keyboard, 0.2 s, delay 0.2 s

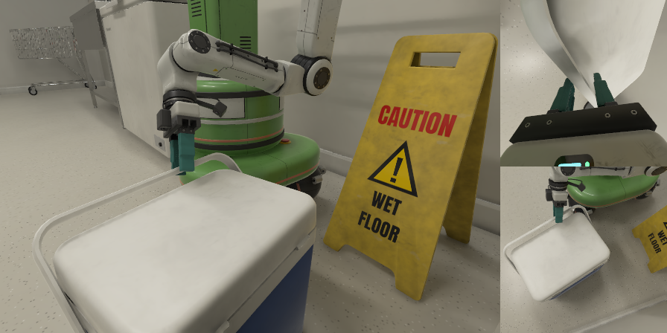R -140 221 514, 6 84 -55, 55 -49 -68, 38. Camera 591, -1 40 92, 100 2 0

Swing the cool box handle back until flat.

> d38 r14 s16 i7 q3 j9 x1
